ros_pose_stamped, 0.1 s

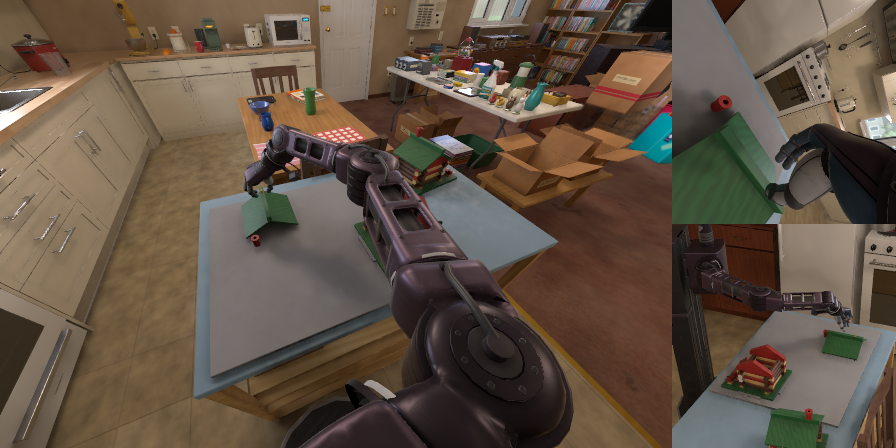R 673 -254 942, 35 -13 -93, 34 94 -1, 25, tips 13 20 105, 20 58 105, 5 58 106, -8 34 56, -18 33 50. Base. Head -42 45. Camera 112 -57 1360, 52 -47 -71, -67 -75 0
pose: {position: {x: 0.6732, y: -0.2540, z: 0.9417}, orientation: {x: 0.169, y: 0.967, z: -0.036, w: 0.186}}
gripper: {position: 0.0254}
thumb: {thumb_x: 0.0129, thumb_y: 0.0203, thumb_z: 0.1046}
index: {index_x: 0.0198, index_y: 0.0584, index_z: 0.1054}
middle: {middle_x: 0.0055, middle_y: 0.0581, middle_z: 0.1056}
ring: {ring_x: -0.0080, ring_y: 0.0337, ring_z: 0.0556}
little: {little_x: -0.0183, little_y: 0.0327, little_z: 0.0500}
base: {forward: 0.0000, left: 0.0000, turn_left: 0.000}
head: {pan: -0.729, tilt: 0.792}

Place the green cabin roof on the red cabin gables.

pose: {position: {x: 0.6723, y: -0.2544, z: 0.9418}, orientation: {x: 0.169, y: 0.967, z: -0.036, w: 0.186}}
gripper: {position: 0.0252}
thumb: {thumb_x: 0.0126, thumb_y: 0.0207, thumb_z: 0.1046}
index: {index_x: 0.0199, index_y: 0.0589, index_z: 0.1055}
middle: {middle_x: 0.0055, middle_y: 0.0577, middle_z: 0.1056}
ring: {ring_x: -0.0080, ring_y: 0.0338, ring_z: 0.0551}
little: {little_x: -0.0179, little_y: 0.0326, little_z: 0.0494}
base: {forward: 0.0000, left: 0.0001, turn_left: 0.000}
head: {pan: -0.731, tilt: 0.791}
